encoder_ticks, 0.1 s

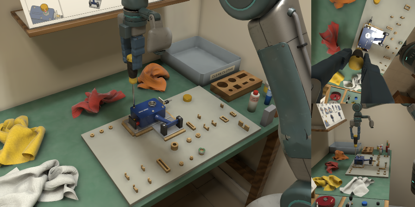R joints 4 30 77 2 74 -92, 636 -38 253, -1 3 -100, -100 5 1, 31. Torso joints 113. Base. Camera 13 436 695, 59 -53 -60, -66 -75 0
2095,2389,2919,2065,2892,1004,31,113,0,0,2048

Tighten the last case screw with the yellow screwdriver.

2092,2387,2926,2074,2884,1233,21,113,0,0,2048
